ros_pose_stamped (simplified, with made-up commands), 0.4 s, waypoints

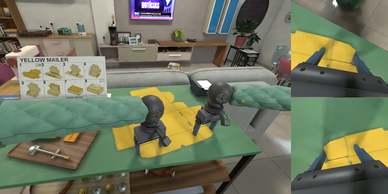R 684 -34 14, -1 3 -100, -35 94 4, 89. L 587 224 14, 1 -3 -100, -35 94 -4, 89. Camera 248 258 498, 82 -2 -57, -1 -100 3
right_pose: {position: {x: 0.6836, y: -0.0343, z: 0.0140}, orientation: {x: 0.179, y: -0.984, z: -0.018, w: 0.003}}
right_gripper: {position: 0.0887}
left_pose: {position: {x: 0.5869, y: 0.2244, z: 0.0140}, orientation: {x: -0.178, y: 0.984, z: -0.018, w: 0.003}}
left_gripper: {position: 0.0893}

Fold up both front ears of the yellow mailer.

right_pose: {position: {x: 0.6819, y: -0.0284, z: 0.0248}, orientation: {x: 0.177, y: -0.984, z: -0.025, w: 0.007}}
right_gripper: {position: 0.0866}
left_pose: {position: {x: 0.5896, y: 0.2193, z: 0.0257}, orientation: {x: -0.178, y: 0.984, z: -0.026, w: 0.003}}
left_gripper: {position: 0.0863}
